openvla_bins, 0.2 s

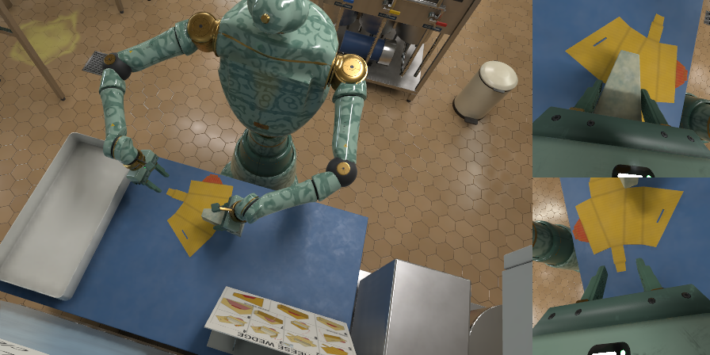R -366 16 1277, 42 52 74, -30 85 -43, 52. L -158 140 1264, -56 23 80, 24 -88 41, 65. Base. Camera 1292, 7 -44 -90

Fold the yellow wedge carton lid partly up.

128 128 128 128 128 128 120 116 122 132 125 123 142 132 128 128 128
